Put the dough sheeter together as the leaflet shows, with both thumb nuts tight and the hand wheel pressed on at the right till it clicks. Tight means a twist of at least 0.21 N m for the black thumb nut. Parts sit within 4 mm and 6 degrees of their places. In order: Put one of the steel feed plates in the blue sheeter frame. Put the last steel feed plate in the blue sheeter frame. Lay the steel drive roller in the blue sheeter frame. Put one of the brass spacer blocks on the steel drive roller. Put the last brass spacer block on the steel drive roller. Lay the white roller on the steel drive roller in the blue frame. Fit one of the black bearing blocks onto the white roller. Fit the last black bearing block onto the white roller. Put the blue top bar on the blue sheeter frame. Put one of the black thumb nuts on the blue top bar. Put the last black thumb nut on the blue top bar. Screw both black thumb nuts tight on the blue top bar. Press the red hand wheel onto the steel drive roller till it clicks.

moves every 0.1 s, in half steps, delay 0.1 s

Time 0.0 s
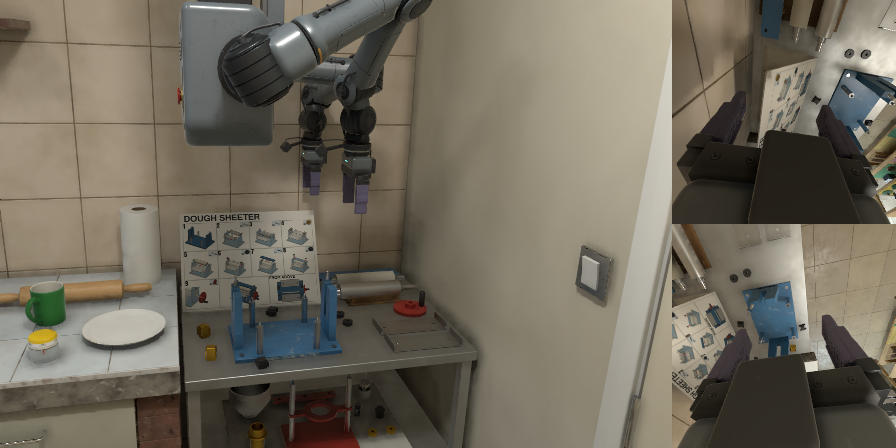C517 R515597605500600500526500403094e532474554 L484611701500600500526500403094e519517642

hold
R500494500 L500494500
R500480500e500482500 L500480500e500482500
R500464500e500464500 L500464500e500464500
R501454501e500456500 L501456501e500456500
R500454500e499454499 L500454500e500454500
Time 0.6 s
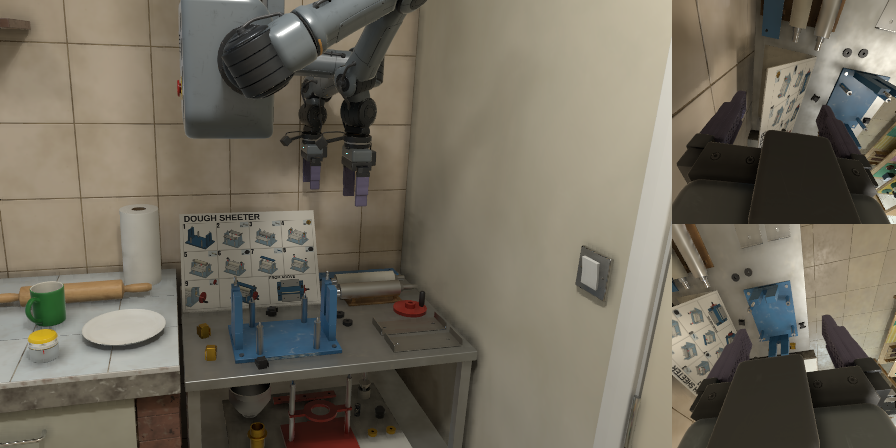C517 R515590605500600500526500403094e532467554 L484603701500600500526500403094e519511642

R500456500e499456499 L500456500e500456500
R500468500e500464503 L500466500e500464500
R500484500e503480506 L500484500e500480500
hold
hold
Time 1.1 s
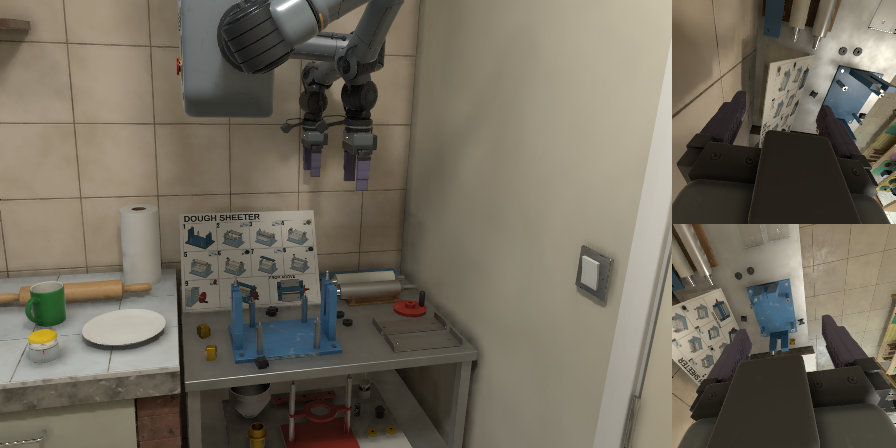C517 R515583605500600500526500403094e532459555 L484596701500600500526500403094e519503642

hold
hold
hold
B500499503
B500497509
B501495516
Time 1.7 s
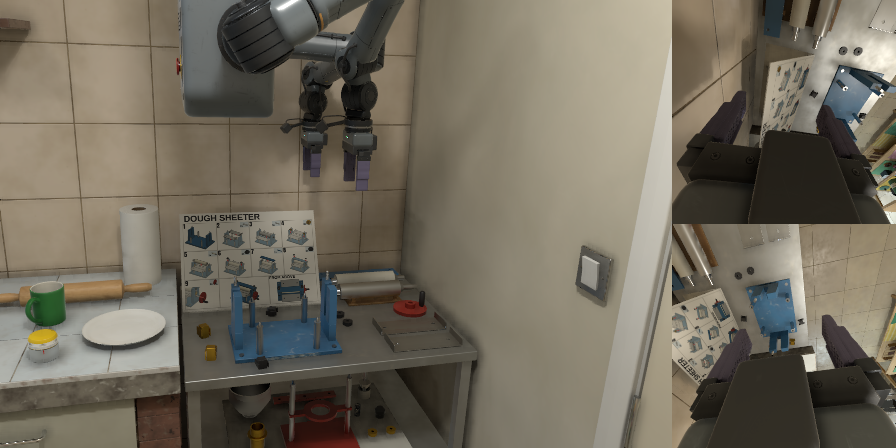C517 R514583605500600500527500404094e533460555 L483596701500600500527500404094e518503642

B502493523
B502491530
B502489537
B503488544
B503486550
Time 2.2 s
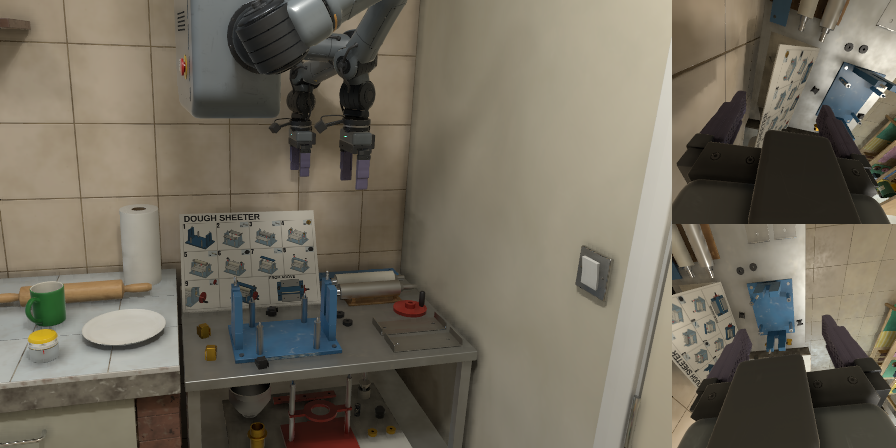C517 R513583609500600500537500407094e537460562 L471596701500600500537500407094e512503647

B504484555
B504482560
B504481565
B505480569
B505479573
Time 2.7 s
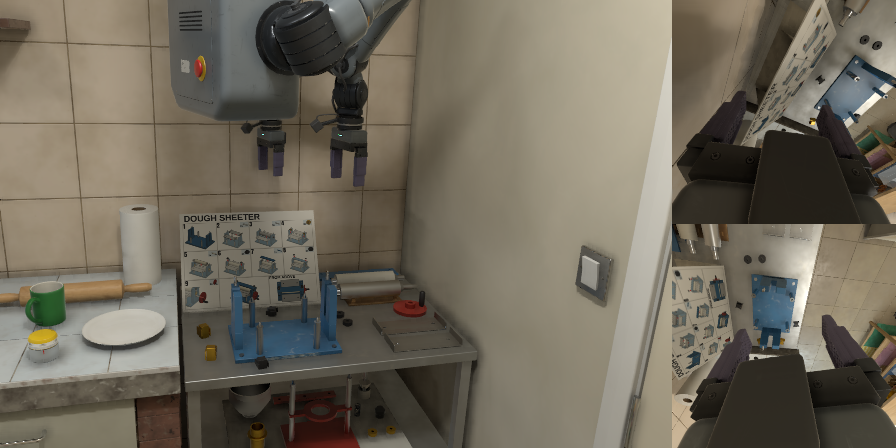C517 R508583616500600500557500418094e542460577 L447596696500600500557500418094e498503653

B506477576
B506477579
B506477581
B506476582
B506476582
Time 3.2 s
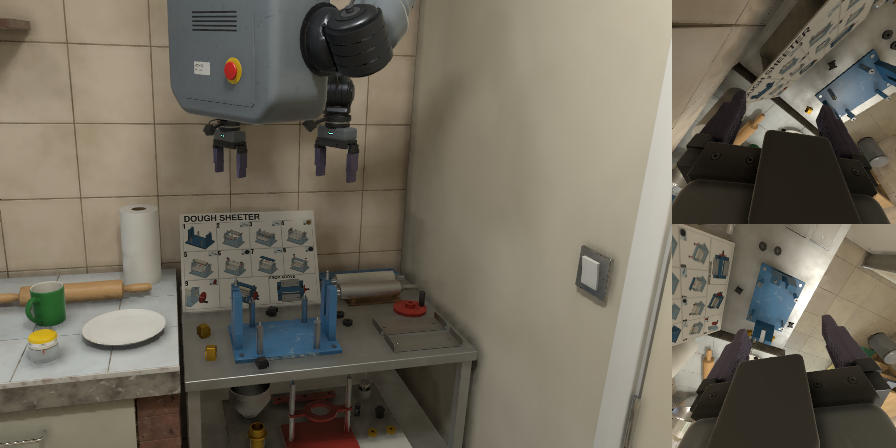C517 R500583624500600500579500439094e544460597 L417596682500600500579500439094e479503656

B506476582
B506476582
B506477580
B506477578
B505478576
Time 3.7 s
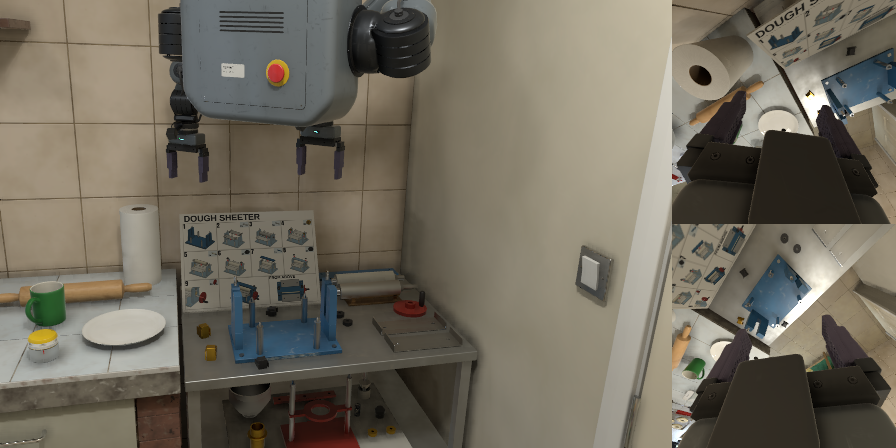C517 R491583628500600500593500464094e542460613 L395596661500600500593500463094e463503654

B505479572
B505480569
B504481565
B504483560
B504484554
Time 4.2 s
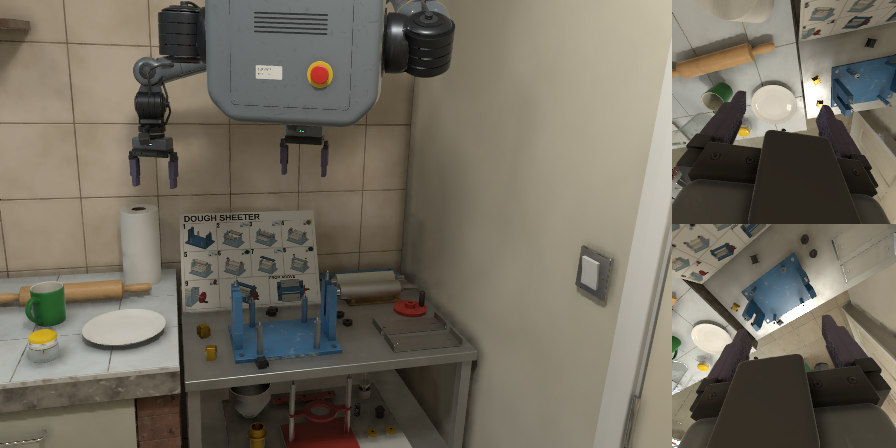C517 R480583630500600500600500493094e532459631 L379596633500600500600500492094e445503646

B503486548
B502488542
B502489536
B502491530
B502493523
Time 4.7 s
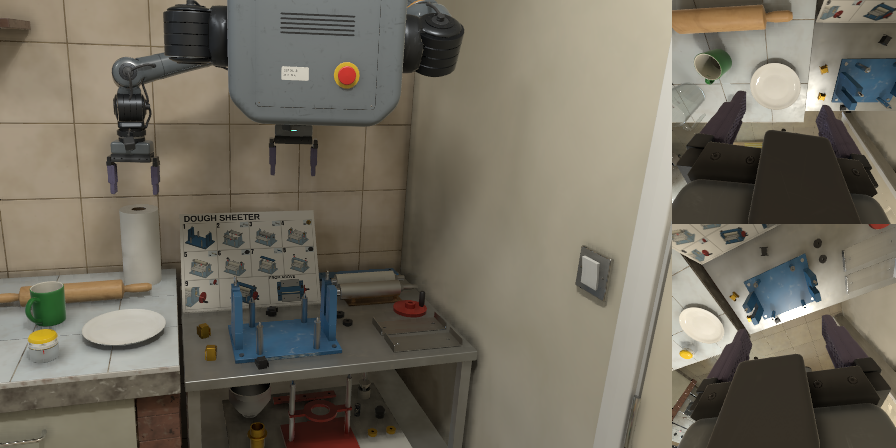C517 R474583630500600500600500509094e526459639 L374596616500600500600500509094e437503640

B501496515
B500498508
hold
hold
hold
